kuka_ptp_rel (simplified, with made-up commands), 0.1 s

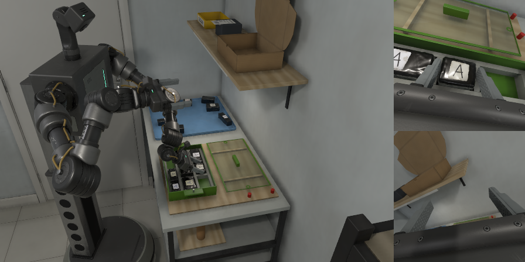R joints 73 55 -33 141 -61 -34 -41, 536 -200 1435, 84 53 -7, 50 -82 -27, 110. L joints 55 5 -103 77 -49 -85 -18, 568 77 875, 78 26 -57, 32 -95 -1, 70. Torso joints 893. Base. Camera 719 -1170 1919, -11 83 -55, 99 13 0

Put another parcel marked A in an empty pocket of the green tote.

R: PTP_REL {A1 -0.04, A2 0.01, A3 0.02, A4 -0.02, A5 0.04, A6 0.01, A7 -0.05}
L: PTP_REL {A1 -0.52, A2 0.63, A3 2.52, A4 1.34, A5 -1.52, A6 -1.34, A7 -0.78}
